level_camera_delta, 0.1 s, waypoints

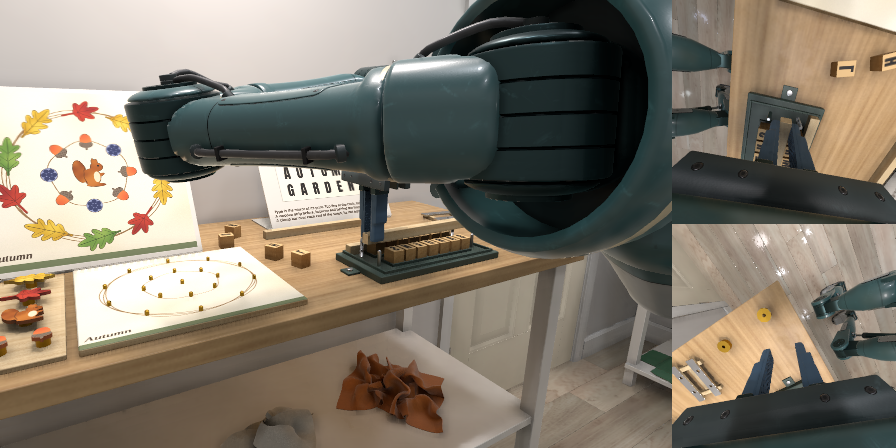R 381 142 776, 1 100 1, 23 1 -97, 32. L 59 175 644, 1 100 0, -52 0 85, 14. Base. Camera 234, 0 25 97, 100 -2 0

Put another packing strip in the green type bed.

R500500500500500500500 L500517500499499493486 B500500500
